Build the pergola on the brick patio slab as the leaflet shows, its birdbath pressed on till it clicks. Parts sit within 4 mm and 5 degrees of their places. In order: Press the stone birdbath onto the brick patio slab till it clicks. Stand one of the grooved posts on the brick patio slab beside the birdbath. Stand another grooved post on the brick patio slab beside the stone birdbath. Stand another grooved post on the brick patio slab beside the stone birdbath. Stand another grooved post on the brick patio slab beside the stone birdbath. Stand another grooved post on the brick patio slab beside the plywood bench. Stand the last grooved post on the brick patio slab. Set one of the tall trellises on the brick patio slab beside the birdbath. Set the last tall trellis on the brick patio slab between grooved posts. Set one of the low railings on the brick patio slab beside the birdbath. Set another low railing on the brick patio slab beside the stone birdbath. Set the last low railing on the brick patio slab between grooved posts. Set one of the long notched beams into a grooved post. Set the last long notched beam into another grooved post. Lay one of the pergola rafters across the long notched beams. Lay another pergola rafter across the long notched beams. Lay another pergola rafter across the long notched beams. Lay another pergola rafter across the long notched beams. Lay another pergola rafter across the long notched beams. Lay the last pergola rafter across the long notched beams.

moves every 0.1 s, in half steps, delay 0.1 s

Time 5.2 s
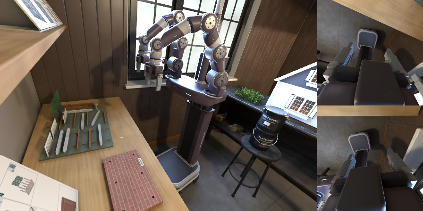C528 R478573514501600500438500578094e529475536 L499572447501600499438501579094e559484459

R504454502e500456500 L503454499e500456500
R503454499e500456500 L504454500e500454500
R503452499e500454500 L504452500e502454501
R503452499e500454500 L502454501e500456500
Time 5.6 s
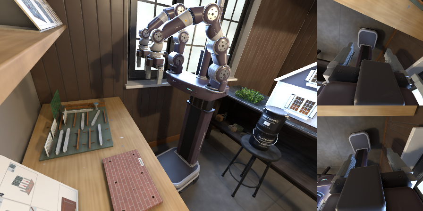C528 R478564514501600500438501578094e529466536 L500562447501600499438501579094e559474459

R502456501e498456499 L502456501e500458500
R502464501e495458497 L502464501e498460499
R504476502e493466497 L503476499e496468498
L503490499
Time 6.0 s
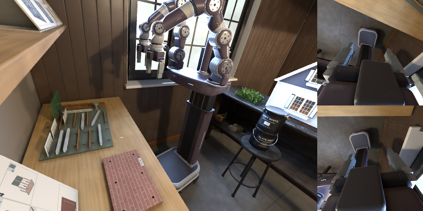C528 R478555514501600500438501578094e529457536 L499554447500600499438501579094e559465459

hold
hold
R503496499 L504496502
L504496502
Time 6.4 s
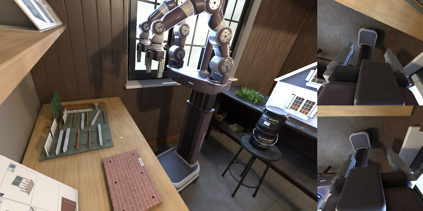C528 R478555514501600500438501578094e528455535 L499554447501600499438501579094e559463459

B500500501
B501499505
B503497514
B506495524
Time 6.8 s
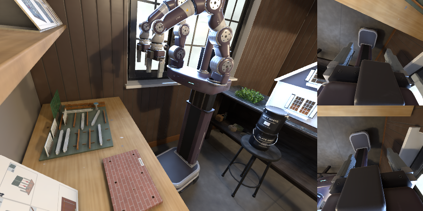C528 R477555513501600500437500578094e528455535 L500554447501600499438501578094e559463459

B508494534
B511492543
B513490551
B515489559
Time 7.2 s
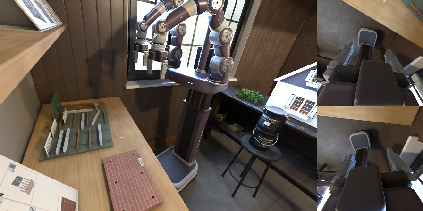C528 R473555502501600500429500571094e522455530 L503554439501600499430501571094e560463457

B516488566
B517487572
B518486576
B520486581
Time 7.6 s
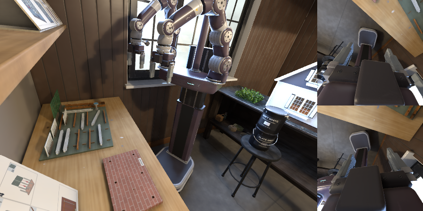C528 R468555478501600500415501553094e509455515 L511554423501600500416501554094e563463453

B521485583
B522485585
B522485586
B521485585
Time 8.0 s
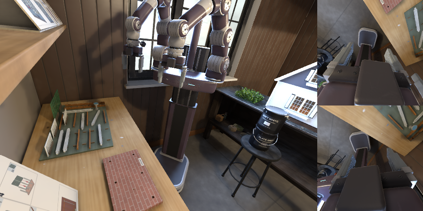C528 R469555454501600501406501534094e501455501 L522554409501600500406501534094e566463450

B520485582
B519486578
B519487575
B517488569
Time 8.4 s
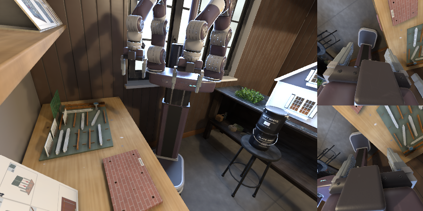C528 R475555429501600501401501511094e496455482 L538554397501600500401501512094e571463448

B515488563
B513490555
B512491548
B510493539
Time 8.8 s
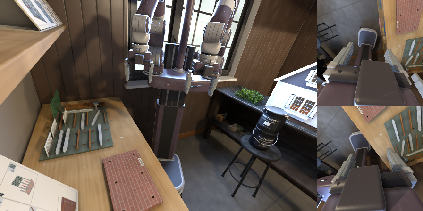C528 R484555411500600501400501493094e495455466 L551554391501600500400501494094e575463447

B507494530
B504496520
B502498510
hold
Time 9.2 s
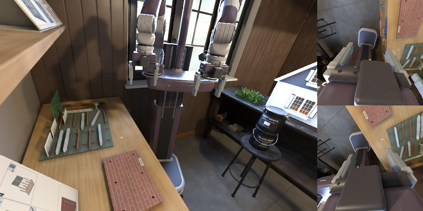C528 R489555403500600501401501485094e496455458 L557554389501600500401501486094e577463447

hold
hold
hold
R482504514500510500490
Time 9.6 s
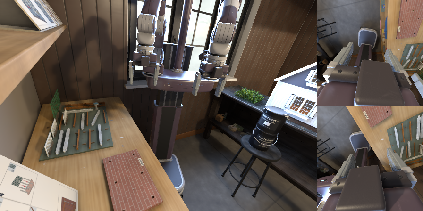C528 R489555404500600501401500485094e496455458 L557554389501600500401501486094e577463446

R460508528500520500472
R439512545500530500500
R426516554499534502482
R417518559499538502500
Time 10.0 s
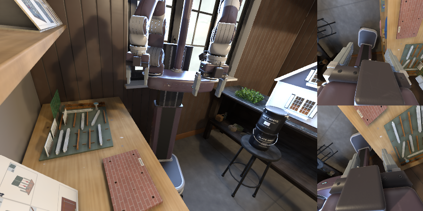C528 R480557410501600501400501501051e495455460 L557554389501600500401501486094e577463446

R417518559501540503492
R418518557501540503500
R417518559501540503500
R417518559501540503500
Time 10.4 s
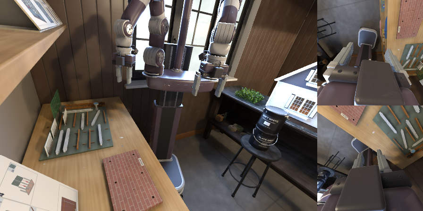C528 R463561421502600500404502529040e492455462 L557554389501600500401501486094e577463446

R417518559503540504500
R417518559503540504500
R417518560501542503500e451506492
R417518560501542503500e445508494
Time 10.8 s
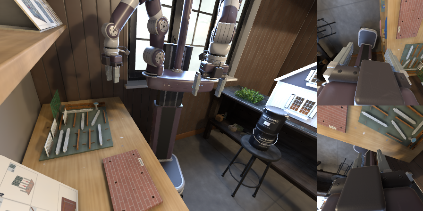C528 R443566434502600499419502558040e482457460 L557554389501600500401501486094e577463446

R416518558503540504500e444514498
R417518559503540504500e441518503
R419518559501540503500e441520508
R419516559501540503500e439522511
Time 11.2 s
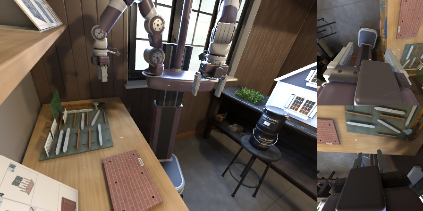C528 R428569443501600499436501577040e473459460 L557554389501600500401501486094e577463446

R421516556503538504500e441526512
R434514547503532504500e450522512
R453510535501524503500e462518511
R475504521501514503500e480510506
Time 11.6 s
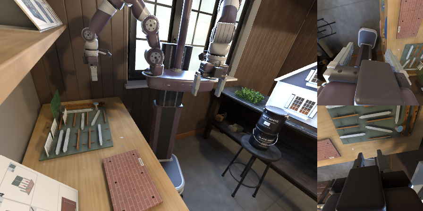C528 R413573453501600499457501590040e461464463 L557553389501600500401501486094e577463446

Re493504501
hold
hold
hold
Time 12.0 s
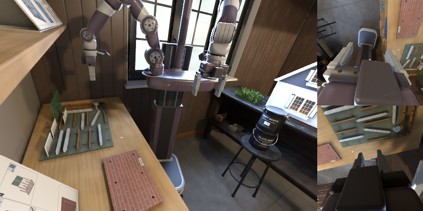C528 R411573455500600500461500592040e458465464 L557554389501600500401501486094e577463446

hold
hold
hold
R504496502
hold
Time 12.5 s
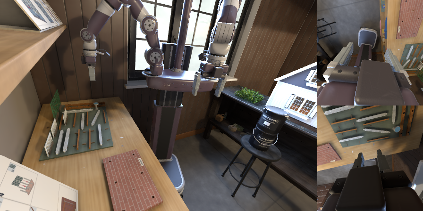C528 R411573455500600500461500592040e458465464 L557554389501600500401501486094e577463446

hold
hold
R497512512500510500503
R492530523499524502508
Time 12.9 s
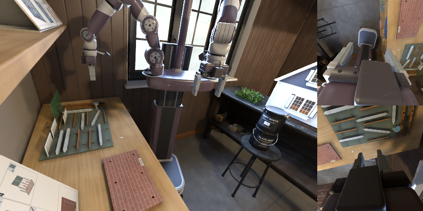C528 R411573455500600500461500592040e458465464 L557554389501600500401501486094e577463446

R487550538498538504500
R482564549499550506506
R478572556499558506500
R477576558501560507500
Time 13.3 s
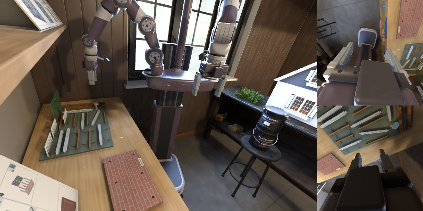C528 R408583462498600500485500599054e451470466 L557554389501600500401501486094e577463446

R478578561501562507500
R478578561501562507500
R478576561503562508500
R478576561503562508500
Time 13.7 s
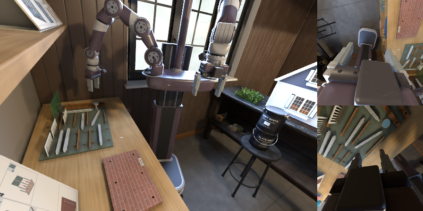C528 R403602475495600502534500594054e438484474 L557554389501600500401501486094e577463446

R480578561504562506500
R479578563506562507500
R479574559506560507500
R481568555506556507500
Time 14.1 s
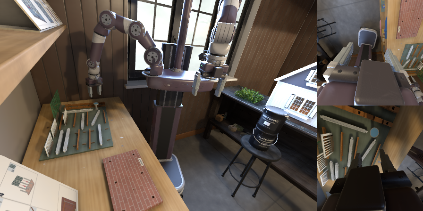C528 R398618487493599508571500570054e430499480 L557553389501600500401501486094e577463446

R486552544505544504500
R490534531505530504500
R495516515503516504500
R499504506
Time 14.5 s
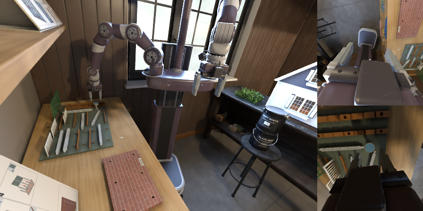C528 R395629495494599512588500547054e428508483 L557553390501600500401501486094e577463446

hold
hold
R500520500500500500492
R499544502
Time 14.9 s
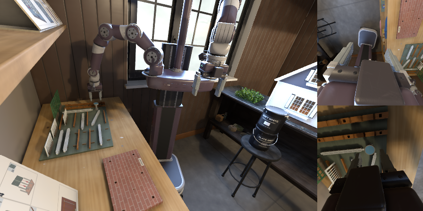C528 R395629495493599512589500547054e428508483 L557554389501600500401501486094e577463446

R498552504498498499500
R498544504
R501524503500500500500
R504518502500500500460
